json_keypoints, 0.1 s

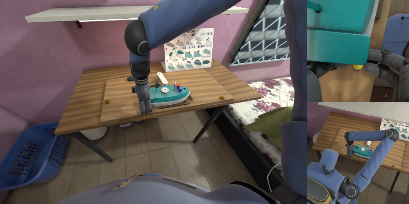R 500 69 26, 0 0 -100, -96 -27 0, 26, tips 0 -25 158, 15 23 161, -15 24 160. Base. Head 3 48. Camera 134 1 479, 67 3 -75, 5 -100 0
{"arm": {"points": [499.3, 69.2, 145.8, 521.9, 75.4, 25.9, 477.4, 62.9, 25.8], "thumb": [0.0, -25.1, 158.4], "index": [15.2, 23.2, 160.5], "middle": [-15.2, 23.9, 160.3]}, "base": [0.0, 0.0, 0.000], "head": [0.045, 0.837]}

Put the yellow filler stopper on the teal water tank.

{"arm": {"points": [499.2, 69.2, 145.9, 517.2, 74.2, 25.9, 481.8, 64.2, 25.9], "thumb": [0.0, -20.1, 159.4], "index": [15.2, 18.2, 160.5], "middle": [-15.2, 18.9, 160.3]}, "head": [0.045, 0.836]}
